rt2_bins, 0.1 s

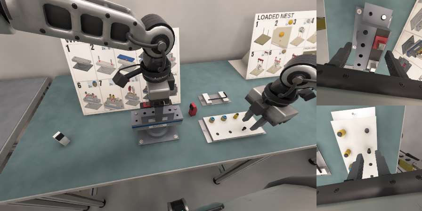R 280 -383 928, 0 0 -100, -100 -7 0, 27. L 368 -72 997, 0 0 -100, 100 -7 0, 75. Base. Head -13 50. Camera 115 -18 1308, 63 -15 -76, -23 -97 0

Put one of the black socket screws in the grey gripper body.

0 128 128 128 128 128 128 192 128 140 141 128 128 128 81 128 128 128 128 128
